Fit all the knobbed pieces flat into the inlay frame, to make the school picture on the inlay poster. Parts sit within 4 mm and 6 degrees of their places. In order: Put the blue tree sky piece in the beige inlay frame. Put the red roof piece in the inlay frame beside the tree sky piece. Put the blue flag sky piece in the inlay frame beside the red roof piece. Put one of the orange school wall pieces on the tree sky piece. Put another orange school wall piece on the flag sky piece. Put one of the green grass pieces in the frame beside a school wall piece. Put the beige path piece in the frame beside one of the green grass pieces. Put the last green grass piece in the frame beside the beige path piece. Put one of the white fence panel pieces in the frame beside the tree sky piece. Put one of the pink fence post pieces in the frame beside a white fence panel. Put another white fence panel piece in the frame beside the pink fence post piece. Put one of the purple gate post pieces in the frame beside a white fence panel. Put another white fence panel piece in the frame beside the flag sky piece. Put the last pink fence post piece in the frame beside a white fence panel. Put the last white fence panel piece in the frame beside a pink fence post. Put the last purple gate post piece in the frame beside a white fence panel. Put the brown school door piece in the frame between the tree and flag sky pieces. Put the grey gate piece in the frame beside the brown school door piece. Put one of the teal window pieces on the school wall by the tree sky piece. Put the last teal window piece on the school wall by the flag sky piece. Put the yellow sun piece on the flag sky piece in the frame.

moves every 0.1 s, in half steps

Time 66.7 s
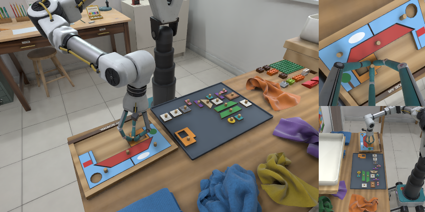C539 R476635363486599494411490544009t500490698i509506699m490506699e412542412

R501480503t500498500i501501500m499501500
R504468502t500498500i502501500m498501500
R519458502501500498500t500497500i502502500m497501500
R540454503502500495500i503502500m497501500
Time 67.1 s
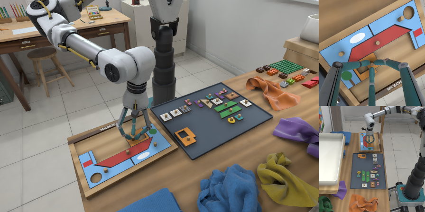C539 R477631363486599494411490544014t500487698i511507699m488507699e412541412

R577464504503500493500t500497500i503501500m498501500
R608476503504500491500t500497501
R632488505504500491500m499501500
R645494505504500491500i501501501
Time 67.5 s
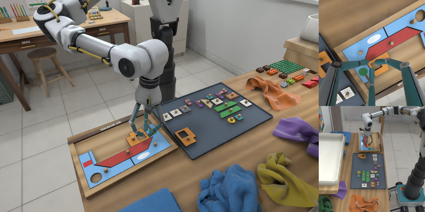C539 R491627363491599496410493543020t500483699i514508699m486508699e420545408

R650496505504500491500
R650500505502500490500
R643510506502500490500
R629520506502500490500
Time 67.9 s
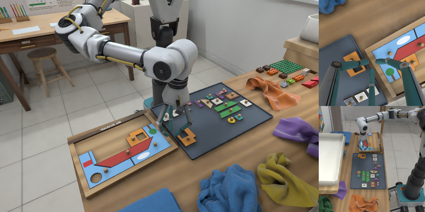C539 R514628364496600499410497543022t500483699i515509700m485509699e437552402

R599526506502500492500
R566526504502500492500
R534518502
R514510504
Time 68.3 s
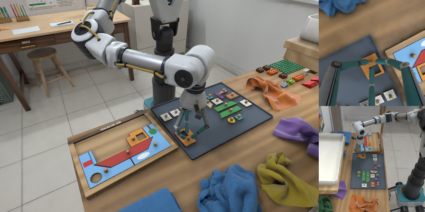C539 R528632364499600500410499543022t500483699i515509700m485509699e446556401

hold
hold
R501498503
hold
R501500503t500502500i497498499m502499500
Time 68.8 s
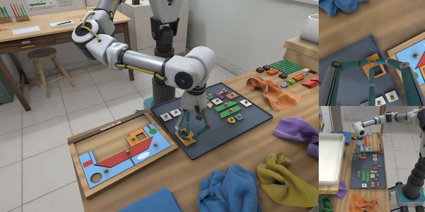C539 R528633364500600500410500543022t500483699i515509700m485509699e446556401

R501512503t500505500i495497499m504498500
R501524503i495497500
R501524503t500505500m504498500
R501518503t500504500i497498500m503498500
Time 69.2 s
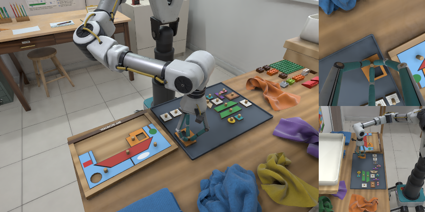C539 R528636364500600500410500543011t500489699i510506700m489506699e447557401

Rt500502499i497498499m503498499
Rt500507497i490494496m509495496
Rt500512495i483491493m516491493
R501496503t500514495i482490492m518490492
R501488503t500513495
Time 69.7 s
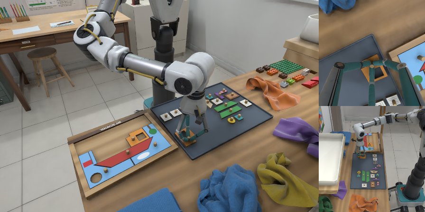C539 R528637364500600500410500543007t500491698i508505699m491505699e447558402

R501476503
R499458502
R497446501500496500500i482490492
R487442500500484500500
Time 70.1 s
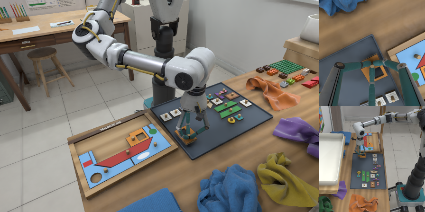C539 R528632364500600500410500543007t500491698i508505699m491506699e446556401

R470446497500468500500
R438462491500448500500
R406478485499432502500
R381488481502422501500
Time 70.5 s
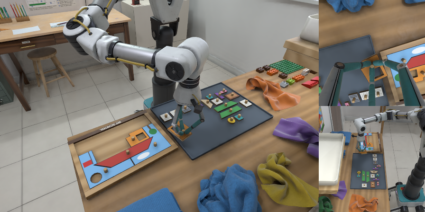C539 R521626363500600500402500521007t500491698i508505699m491506699e439551401

R367494479502418501500
R361496478502418501500
R359496477500416500500
R357496476500416500500
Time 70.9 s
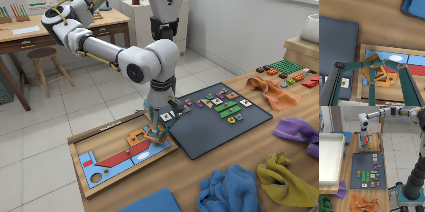C539 R499626359500600500403500477007t500491698i508505699m491506699e423544405

R357496476500416500500
R357496476500416500500
R359496477500416500500
R365498478500416500500t500511496i482491492m518489492
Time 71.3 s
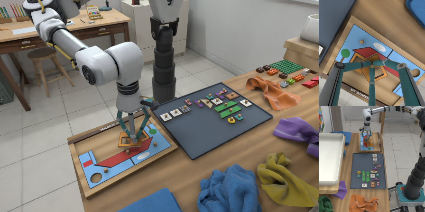C539 R477626355500600500422500437007t500491698i508505699m491506699e410537412

R375502480500418500500
R403514486500430500500
R432524491500444500500
R462530496499464502500
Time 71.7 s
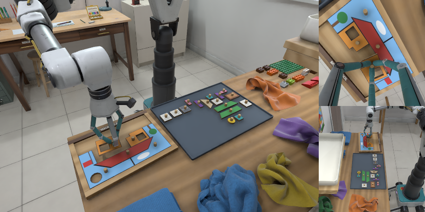C539 R460628352500600501453501412007t500491698i508505699m491505699e403532417

R483528499
hold
R499508502
hold
